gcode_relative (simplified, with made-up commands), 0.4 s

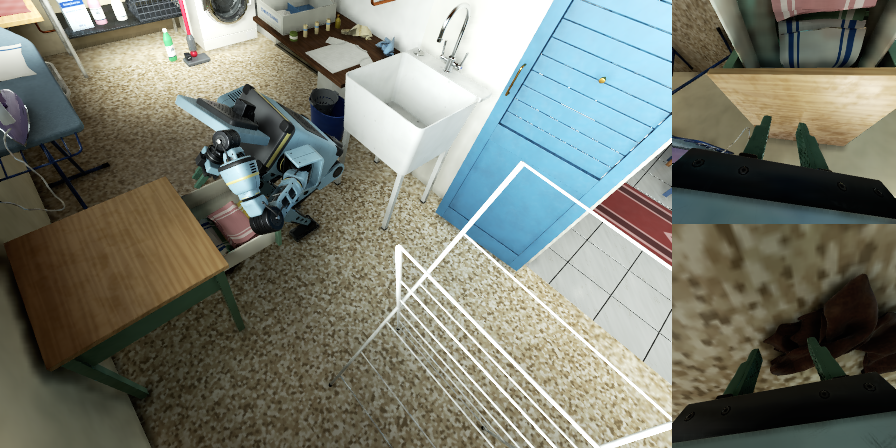R 429 -114 55, 22 4 -97, -1 100 4, 64. L 558 180 872, 61 -19 -77, 29 96 -1, 36. Base. Camera 758 1092 1806, -43 -40 -81, -77 62 10

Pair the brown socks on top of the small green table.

T1 G91 G1 X5.9 Y7.8 Z-11.4 A0.2 B-0.3 C0.0 S63.8
